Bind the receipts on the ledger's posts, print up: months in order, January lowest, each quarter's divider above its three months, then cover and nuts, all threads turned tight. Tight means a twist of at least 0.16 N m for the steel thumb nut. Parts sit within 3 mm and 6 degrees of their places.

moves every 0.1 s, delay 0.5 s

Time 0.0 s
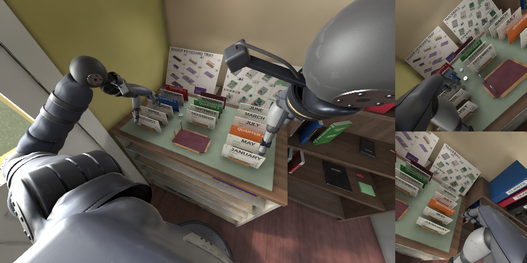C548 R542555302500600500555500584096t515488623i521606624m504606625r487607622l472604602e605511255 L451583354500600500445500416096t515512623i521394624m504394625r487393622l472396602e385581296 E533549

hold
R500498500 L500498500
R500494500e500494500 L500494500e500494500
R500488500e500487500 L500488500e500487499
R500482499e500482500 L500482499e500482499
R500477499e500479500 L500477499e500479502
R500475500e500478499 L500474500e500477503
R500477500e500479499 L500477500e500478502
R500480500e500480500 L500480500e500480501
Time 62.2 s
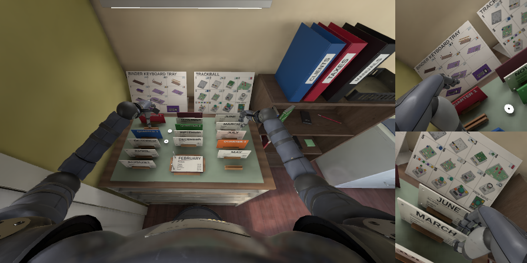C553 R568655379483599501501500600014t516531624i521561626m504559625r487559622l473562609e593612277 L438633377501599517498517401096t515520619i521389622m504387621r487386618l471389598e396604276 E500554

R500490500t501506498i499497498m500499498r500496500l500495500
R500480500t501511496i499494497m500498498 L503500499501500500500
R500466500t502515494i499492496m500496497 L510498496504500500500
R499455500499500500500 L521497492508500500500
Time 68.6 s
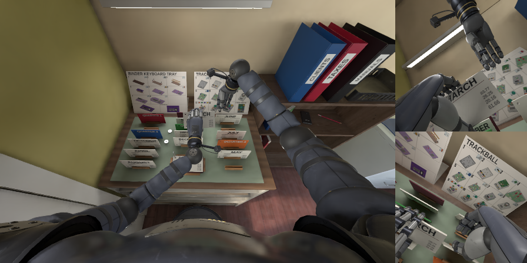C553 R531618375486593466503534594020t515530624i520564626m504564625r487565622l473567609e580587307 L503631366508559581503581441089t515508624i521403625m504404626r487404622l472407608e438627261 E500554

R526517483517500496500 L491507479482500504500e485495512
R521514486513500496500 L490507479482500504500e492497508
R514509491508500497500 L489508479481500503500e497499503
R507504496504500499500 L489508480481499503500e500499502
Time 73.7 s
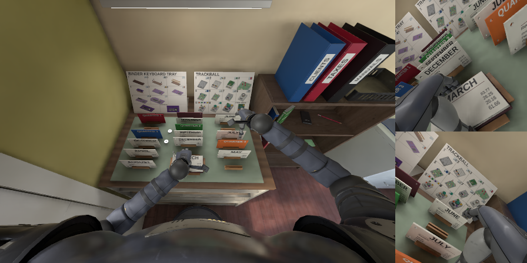C553 R555633361500598517502483598096t515480619i521611622m504613622r487614617l472609599e612600272 L488669323501600502496502400088t515507624i521403625m504404625r487405622l472407608e425628245 E500554

Lt500498500i500501500l500499500
Rl500500501 L500502500t500501500i500501500m500501500l500499500
L500498500t500502500i500498500m500498500r500498500
L500490499t500503499i500497500m500497500r500497500l500498499
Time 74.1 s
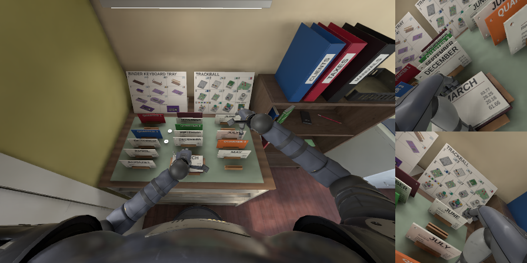C553 R555633361500599517502483598096t515480619i521611622m504613622r487614617l472611597e612600272 L488669323501600502496502400088t515507624i521404625m504404625r487405622l473409609e425628245 E500554

L500475500t500503499i500496500m500495500r500495500l500496498
L500460500t500507497i500490498m500489499r500491499l500492497
L499452501t500512494i500486495m500485496r500485496l499480489
L497449503t500508496e505499519
L488459512t500503498m500494498e499497522
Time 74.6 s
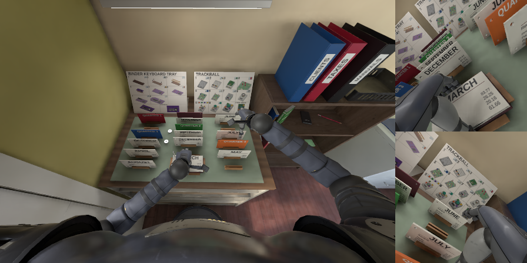C553 R555633361500598517502483598096t515480619i521611622m504613622r487614617l472611598e612600272 L488669323501600501496501400090t515509624i521404625m504404625r487404622l473409609e425628245 E500554

L475478524l499494496e488494520
L465493533
L461499537
L460501537
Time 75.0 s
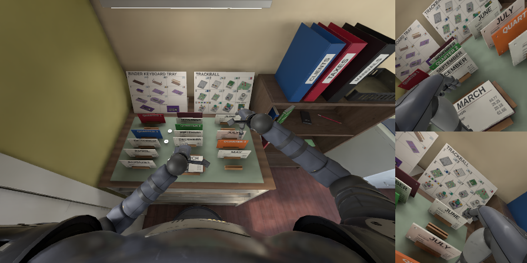C553 R555633361500598517502483598096t515480619i521611622m504613622r487614617l472610598e612600272 L488653323501600501496501400096t515516621i521393623m504393624r487394621l473402605e426628248 E500554

L461501536
L462501536
L462500536
L462500535
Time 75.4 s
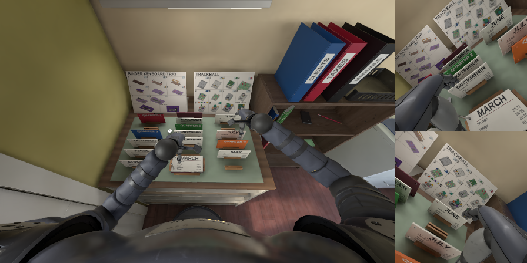C553 R555633361500598517502483598096t515480619i521611622m504613622r487614617l472610598e612600272 L478642332501600501496501400096t515519619i521387620m504387622r487387618l472390598e422626257 E500554

L463501534
L469501529
L478500520
L489500511
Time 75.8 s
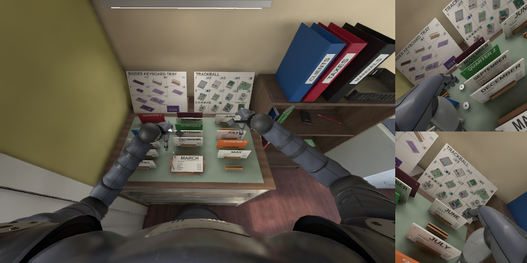C553 R555633361500598517502483598096t515480619i521611622m504613622r487614617l472610598e612600272 L461642348501600501496501400096t515519619i521387620m504387622r487387618l472389597e413621263 E500554

L496500504
hold
hold
hold
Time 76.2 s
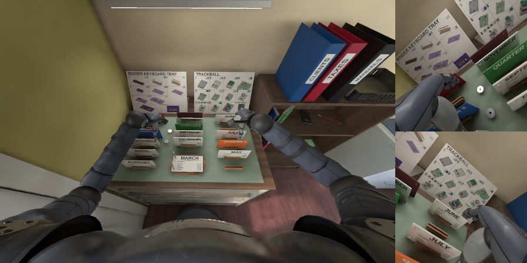C553 R555633361500599517502483598096t515480619i521611622m504613622r487614617l472610598e612600272 L446643363501600501495501400096t515519619i521387620m504387622r487387618l472389597e408616270 E500554

L495500504t500492504i500509505m500509504r500508504l500512508
L488499511t500489505i500512505m500512504r500511504l500515509
L478499520500499499500t500489504i500514504m500512502r500511503
L470499528t500492502i500513502m500511501r500511501l500506503
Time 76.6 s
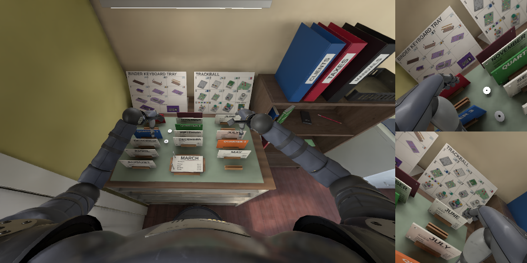C553 R555633361500599517502483598096t515480619i521611622m504613622r487614617l472610598e612600272 L443643366501600501496501400096t515519619i521387620m504387622r487387618l472389597e407615271 E500554

L465499533t500493501i500507499m500512500r500512500l501507503
L463499534500499499500t500497500i500505498m500513500r500512500l501508503
L463499534i500507499m500512500r500511500l500510502
L463499534500499500500t500493500i500511500m500512500r500512500l500511501
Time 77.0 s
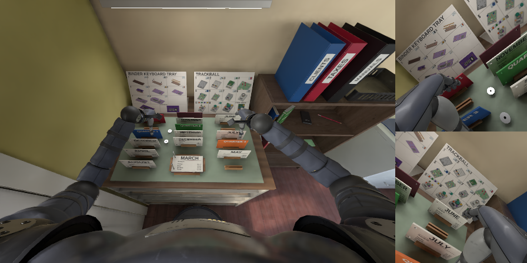C553 R555633361500598517502483598096t515480619i521611622m504613622r487614617l472610598e612600272 L439643370501600501496501400096t515511623i521397625m504396625r487395621l472401605e407614272 E500554

L465502532500499500500t500487500i500512500m500512500r500512500l500511500
L469508529500499499500t500488500i500512500m500512500r500512500l500511500
L481520519t500489500i500512500m500512500r500512500l500511500
L492529508t500489500i500512500m500511500r500512500l500510500
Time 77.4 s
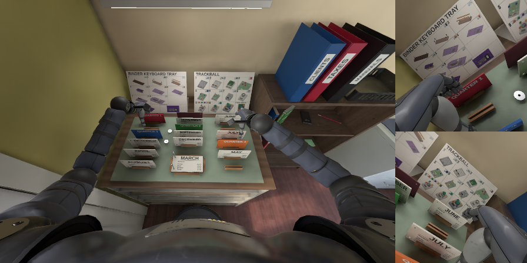C553 R555633361500598517502483598096t515480619i521611622m504613622r487614617l472610598e612600272 L424642384503600500497500400078t515503624i521409625m504411625r487410622l473410609e405608281 E500554

L498528501t500488500i500508500m500505500r500506500l500504500
L500519500t500489500i500506500m500504500r500504500l500503500
L501510499t500489500
Lt500498500i500503500
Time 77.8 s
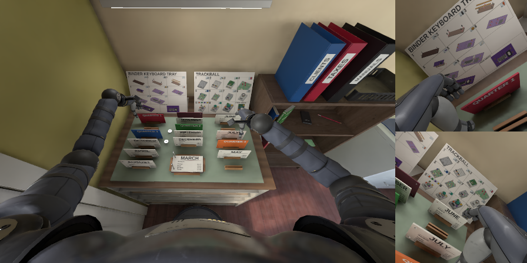C553 R555633361500598517502483598096t515480619i521611622m504613622r487614617l472610598e612600272 L409645397504600499498500400052t515492624i521423625m504426625r487425622l473425609e407599293 E500554

Lt500494499i500505499m500503500
L500500500t500499500i500501500m500501500
Lt500493499i500502499m500501499r500507500l500507500
Lt500496500i500504500m500505500r500506500l500506500
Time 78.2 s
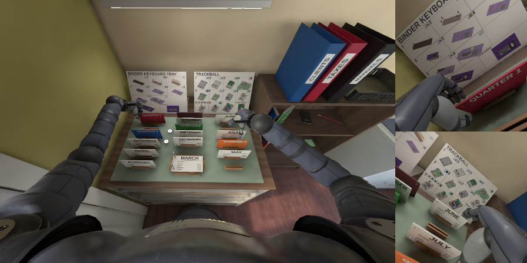C553 R555633361500599517502483598096t515480619i521611622m504613622r487614617l472610598e612600272 L408655398504600500498500400029t515478625i521434626m504435625r487434622l472432609e410598296 E500554

Lt500496500r500506500l500506500
Lt500497500r500506500l500506500
Lt499497500i500504500m500505500r500506500l500506500
Lt499496500i500504500m500505500r500506500l500506500
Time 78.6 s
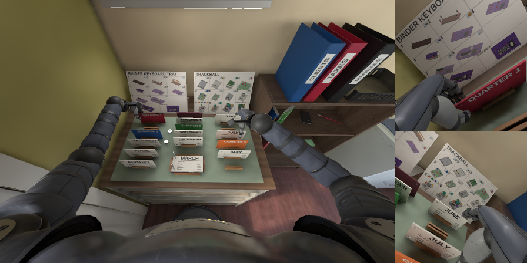C553 R555633361500599517502483598096t515480619i521611622m504613622r487614617l472610598e612600272 L408656398504600500498500400021t515473624i521438625m504437625r487435622l472433609e411599296 E500554

Lt500496500i500504500m500505500r500505500l500504500
Lt500496500i500505500m500505500
Lt500496500i500504500
Lt500499500i500501500m500501499r500503499l500503500
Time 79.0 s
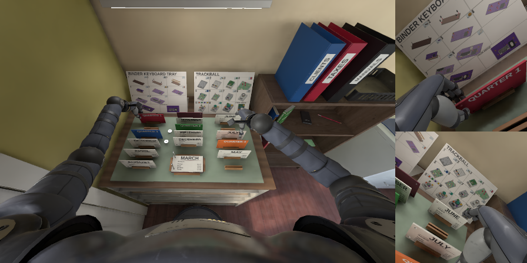C553 R555633361500599517502483598096t515480619i521611622m504613622r487614617l472610598e612600272 L408656398504600500498500400011t516468624i521442625m504442625r487443622l472442610e411599296 E500554

Lt501494498i500502499m500501499l500503500
Lt501488496i500504498m500503498
L500499500t502486495i500506497m500504498r500501500
L500492500t501488496
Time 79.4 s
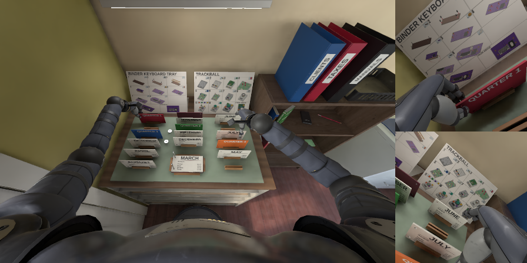C553 R555633361500599517502483598096t515480619i521611622m504613622r487614617l472610598e612600272 L408656398504600500498500400002t515464624i521447626m504447626r487449622l472447610e411599296 E500554

L500483500t501488496i499508497m501506498r500501500l501502500
L500469500
R499500500 L500457500
R494499499503500500500 L501451499
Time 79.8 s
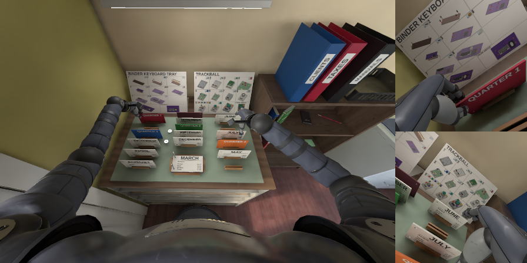C553 R555633361500599517502483598096t515480619i521611622m504613622r487614617l472610598e612600272 L408656398504600500498500400000t515462624i521447625m504447626r487452621l472449610e411599296 E500554

R486498498506500500500 L506452497499500500500
R474496496510500499500 L520462493495500500500
R464494496514500499500 L536476488492500500500
R460494496517500500500l500501499e477521497 L545487486491500500500
